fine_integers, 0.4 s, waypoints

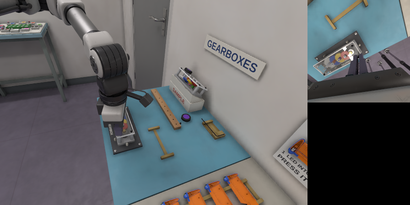R 481 -287 73, 0 0 -100, -86 -51 0, 5. Base. Camera 241 -512 444, 70 33 -63, 47 -88 5
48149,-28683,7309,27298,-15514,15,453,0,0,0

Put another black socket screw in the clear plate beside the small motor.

47995,-28697,7245,27298,-15515,12,42,3,0,0
